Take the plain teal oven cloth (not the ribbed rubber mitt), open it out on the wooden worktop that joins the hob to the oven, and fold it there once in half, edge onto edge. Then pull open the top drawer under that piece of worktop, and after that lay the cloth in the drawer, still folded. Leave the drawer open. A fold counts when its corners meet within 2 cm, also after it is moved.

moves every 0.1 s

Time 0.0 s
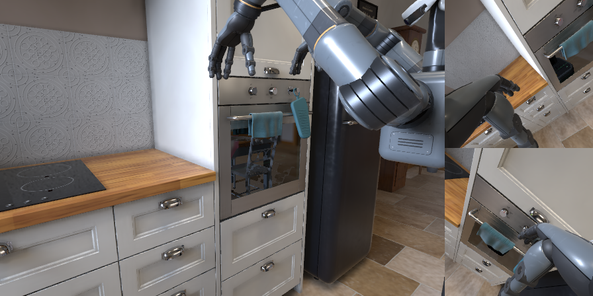C511 R579473504500600500439500579096t517487622i529606624m506607625r482607621e669445530 L507482423499600500560500420096t517513622i529394623m506393625r482393621e560497353

hold
R500502500 L500502500
R500509500e500509500 L500509500e500509500
R500517500e500518500 L500517500e500518500
R500524501e500523501 L500523500e500523500
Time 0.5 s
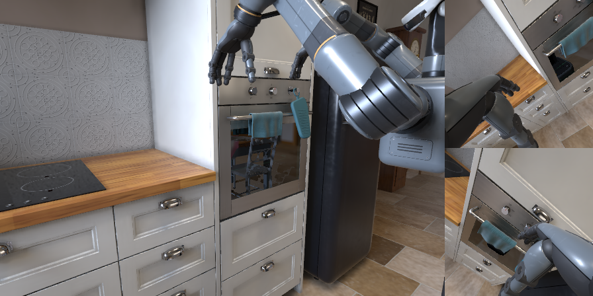C511 R579478504500600500439500579096t517487622i529606624m506607625r482607621e669449530 L507487423499600500560500420096t517513622i529394623m506393625r482393621e560501353

R500526501e500522501 L500525500e501524499
R500524500e500521501 L500524500e501522499
R501521499e500521500 L501522500e501521499
R501519499e500521500 L501520500e500520500
R500519500e500520500 L500520500e500520500
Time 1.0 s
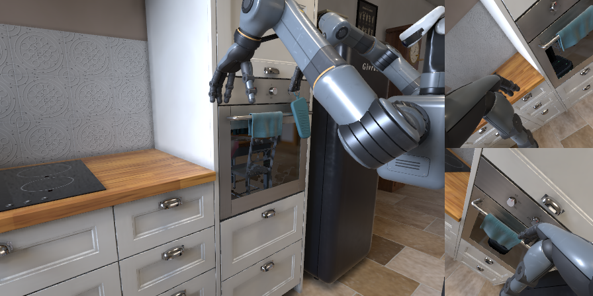C511 R579490504500600500439500579096t517487622i529606623m506607625r482607621e669461530 L507500423499600499560500420096t517513622i529394623m506393625r482393621e561513353

R500517501e500519499 L500517500e499518501
R500510500e500515498 L500509500e497513502
hold
hold
hold
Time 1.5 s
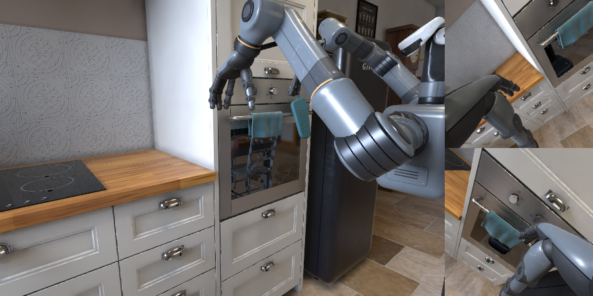C511 R579494504500600500439500579096t517487622i529606624m506607625r482607621e669467529 L507503423499600500560500420096t517513622i529394623m506393625r482393621e560518353

hold
R502501501 L499502503501500501500m500501500r500501500
R511501503 L496508514507500504500t500495502i499506501m500506500r501506500
R521500505 L492515526514501507500t500489502i499511501m500512500r501512500
R526500507 L491517532517501509500i499511501m500512500r501512500
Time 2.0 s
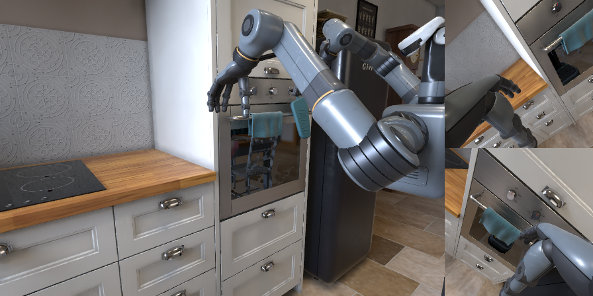C511 R585494506500600500439500579096t517487622i529606623m506607625r482607621e673467531 L504507431492599513559515420088t517506624i528403625m506401625r483402621e562522352

R526500507 L491518533518501509500t500489500i499512500m500512500r501512500
R525500506 L492518533518502509500t500490500i499512500m500512500r501512500e512521493
R525500506 L492517532518502509500t500490500i499511500m500512500r501512500
R526500506 L493517530518502509500t500489500i500505500m500506500r500505500
R526500506 L494516530518502509500t500496500i500505500m500505500r500505500
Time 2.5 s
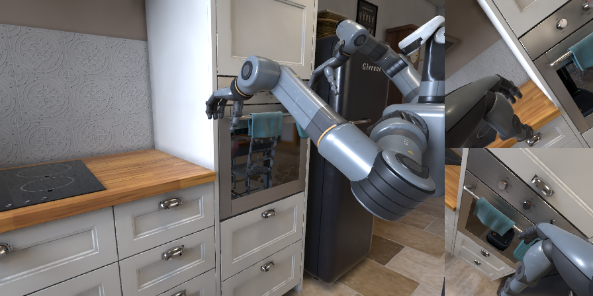C511 R599494510500600501439500579096t517487622i529606623m506607625r482607621e686469536 L499516449477587543551548429058t517490624i527417625m506417625r484417621e567534349

R526499506 L495516529518502509500t500497500m500503500
R525500506 L496516527518503508500t500497500m500503500
R525500506 L498516526518504508500t500492500i500504500e507522501
R525500506 L500515524518504508500t500499500i500501500r500501500
R526499506 L502515523518503509500t500496500i500503500m500502500
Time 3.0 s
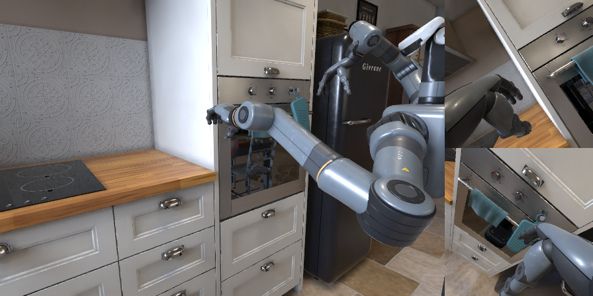C511 R612494513500600501439499579096t517487622i529606623m506607625r482607621e699473538 L498524464469565570537576446049t517485624i526421625m506420625r484419621e570545350

R526499507 L505515522518503509500t500502500i500499500m500501500
R526500507 L509516522518503508500
R526500506e528507495 L511516522518503508500m500499500
R525500506 L515515522517503509500
R526500506 L519515522517502509500
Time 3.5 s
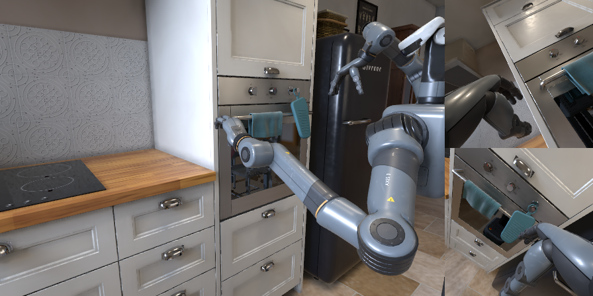C511 R626494517500600501439500579096t517487622i529606623m506607625r482607621e714477536 L504531476465534587520594472050t517487624i527421625m506420625r484420621e575566360

R526500506 L523515522518501508500
R524500506 L527514522518501508500
R515500504 L530514523517500508500
L532514523517500508500
L535514523517500508500
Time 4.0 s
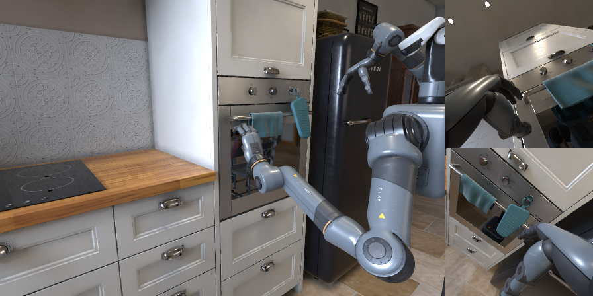C511 R634494519500600501439500579096t517487622i529606623m506607625r482607621e724481534 L520538489463498593504600504051t517487624i527421625m506420625r484420621e583581371

L538514524518500508500e502513519
L540513526518499508500e500514525
L543512528517499508500e499515530
L545512529517499508500e499515534
L545512529516500508500
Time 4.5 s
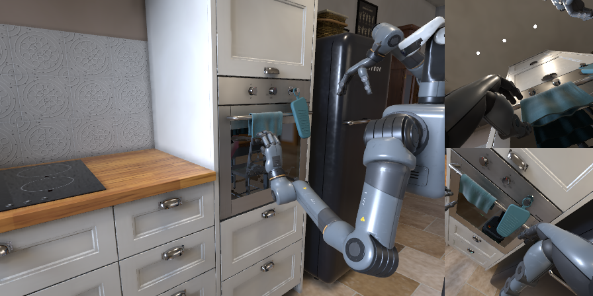C511 R634494519501600501439500579096t517487622i529606623m506607625r482607621e723481534 L543543503464463586489593536051t517487624i527420625m506420625r484420621e584589385

L546512530516500508500
L546511530516499508500
L547510529515499508500
L544509527513500507500
L527506517508500505500
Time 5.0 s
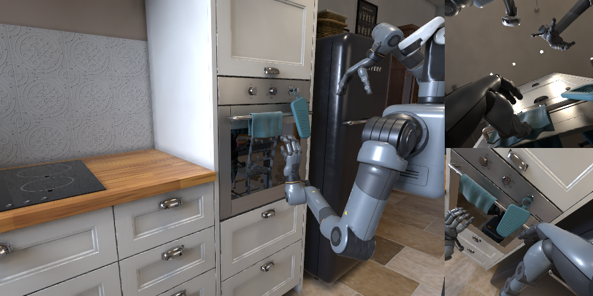C511 R634494519501600501439500579096t517487622i529606623m506607625r482607621e723481534 L568548517470437572476577559051t517487624i527420625m506420625r484420621e586594409

L509502506
hold
L498500499500501500500
hold
hold
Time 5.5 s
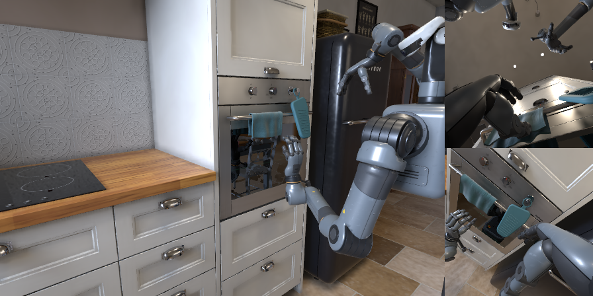C511 R634494519501600501439500579096t517487622i529606623m506607625r482607621e723481534 L568548518471435571476576560051t517487624i527420625m506420625r484420621e585594412

hold
hold
hold
L499500500
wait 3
L496496510
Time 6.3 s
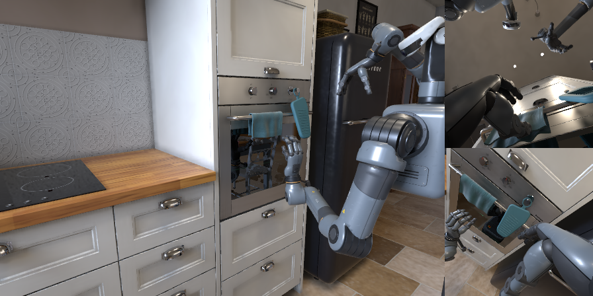C511 R634494519501600501439500579096t517487622i529606623m506607625r482607621e723481534 L568548518471436571476577560051t517487624i527420625m506420625r484420621e585594412

L492493520
L491491525
L491491525
L492490521
L493489517
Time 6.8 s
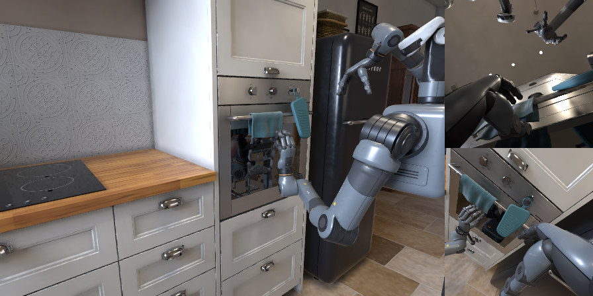C511 R634494519501600501439500579096t517487622i529606623m506607625r482607621e724481534 L563543530472435571476576560051t517487624i527420625m506420625r484420621e582593424

L496487511
R500500500 L498485507e494498505
L498485503
L498485501
L499490500
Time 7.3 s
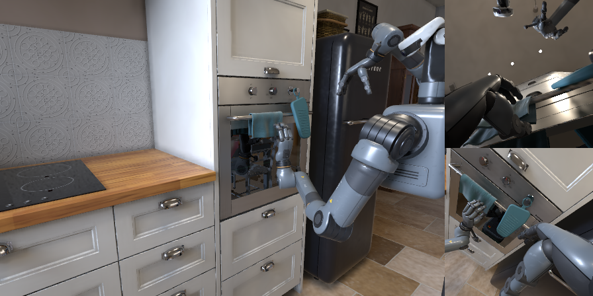C511 R634494519501600501439500579096t517487622i529606623m506607625r482607621e723481534 L561535533471435571476576560051t517487624i527420625m506420625r484420621e580592427

hold
hold
hold
hold
hold
L501500500
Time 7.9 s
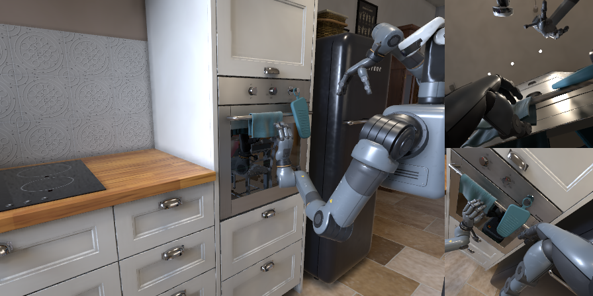C511 R634494519501600501439500579096t517487622i529606623m506607625r482607621e723481534 L561535533471436571476576560051t517487624i527420625m506420625r484420621e580592427

hold
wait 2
Lt500495500i500505500m500505500r500505500
hold
Lt500495500i500505500m500505500r500505500
Lt500495500i499505500m500505500r500505500
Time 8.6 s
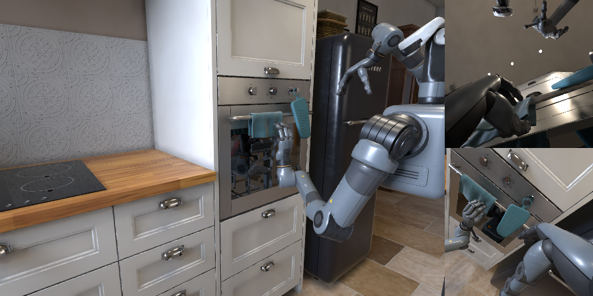C511 R634494519501600501439500579096t517487622i529606623m506607625r482607621e723481534 L562535533471436571476576560042t517482624i526425625m506424625r485424621e580592427

Lt500495500i499505500m500505500r500505500
Li499505500m500505500r500505500
Lt500495500i499506500m500505500r500505500
Lt500495500i499506500m500505500r500505500
Lt500495500i499506500m500505500r500505500
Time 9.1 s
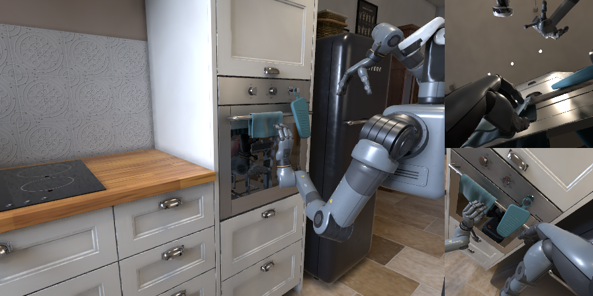C511 R634494519501600501439500579096t517487622i529606623m506607625r482607621e723481534 L562535533471436571476576560027t517476624i525433625m506432625r486432621e580592427

Lt500495500i499506500m500505500r500505500
Lt500495500i499506500m500505500r500505500
Lt500494500i499506500m500505500r500505500
Lt500494500i499506500m500505500r500505500
Lt500494500i499506500m500505500r500505500
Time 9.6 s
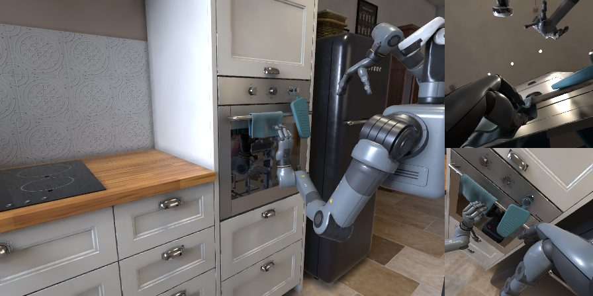C511 R634494519501600501439500579096t517487622i529606623m506607625r482607621e723481534 L562535533471436571476576560012t517468624i524442625m506439625r486439621e580592427

Lt500494500i499507500m500505500r500506500
Lt500494500i499507500m500505500r500506500
Lt500494500i499507499m500506500r501506500
Lt500492499m500506500r501506500
Lt500496499m500506500r501506500
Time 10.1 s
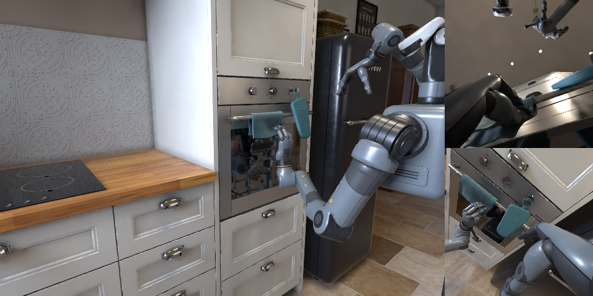C511 R634494519501600501439500579096t517487622i529606623m506607625r482607621e723481534 L562535533471436571476576560001t517464625i524447626m506447625r487448621e580592427

Lt500494498i500504499m500504499
Lt501489497i499506498m500502498
Lt501484496i499508497m500502498
Lt502481495i499510497m500503498
hold
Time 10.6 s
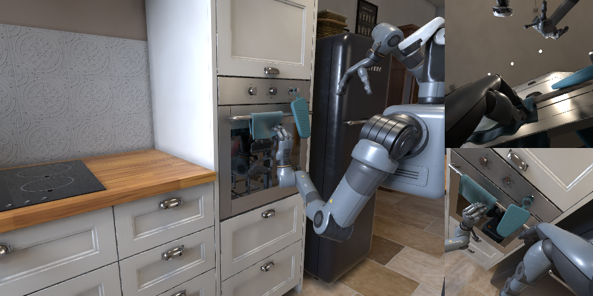C511 R634494519501600501439500579096t517487622i529606623m506607625r482607621e723481534 L562535533471436571476576560000t516463625i524447626m506448625r487452621e580592427

hold
hold
Li499511496
hold
hold
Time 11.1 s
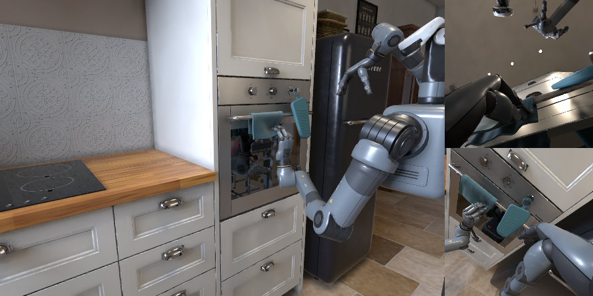C511 R634494519501600501439500579096t517487622i529606623m506607625r482607621e723481534 L562535533471436571476576560000t516463625i524448625m506448625r487452621e580592427

Lm500505498
hold
hold
hold
hold
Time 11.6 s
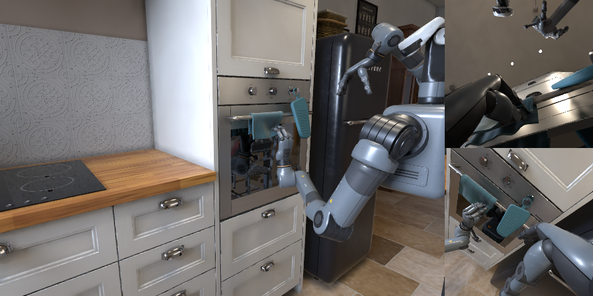C511 R634494519501600501439500579096t517487622i529606623m506607625r482607621e723481534 L562535533471436571476576560000t516463625i524448625m506448625r487452621e580592427

hold
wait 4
L507484485498499499500
L513469470497499499500
L510460464496498499500
L502458466496497499500
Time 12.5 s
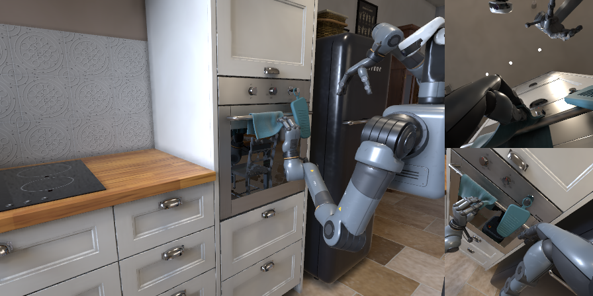C511 R634494518500600501439500579096t517487622i529606623m506607625r482607621e723481534 L565522522468440573476580555000t516463625i524448625m506448625r487452621e584594418

L491459471496496499500
L481462474496497498500
L472467473497497498500
L465473471497496498500
L461478471497495498500
